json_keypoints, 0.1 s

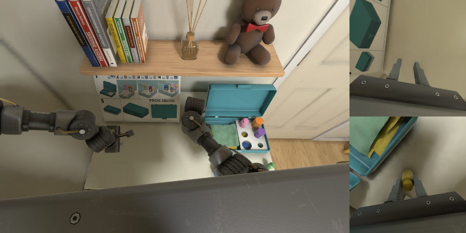R 473 -123 850, 0 0 -100, -80 60 0, 30. L 435 221 886, 37 -4 -93, -93 7 -37, 32. Base. Head -6 60. Camera 116 -6 1619, 49 -5 -87, -10 -99 0
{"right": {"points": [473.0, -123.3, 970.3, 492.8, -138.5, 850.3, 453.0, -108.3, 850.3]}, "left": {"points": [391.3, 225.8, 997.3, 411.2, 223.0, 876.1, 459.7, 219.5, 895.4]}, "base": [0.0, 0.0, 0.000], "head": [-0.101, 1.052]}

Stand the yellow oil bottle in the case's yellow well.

{"right": {"points": [473.4, -123.8, 976.1, 491.0, -137.3, 856.2, 455.8, -110.6, 856.1]}, "left": {"points": [391.4, 225.7, 997.2, 411.3, 222.9, 876.1, 459.8, 219.5, 895.4]}, "base": [0.1, 0.0, 0.000]}
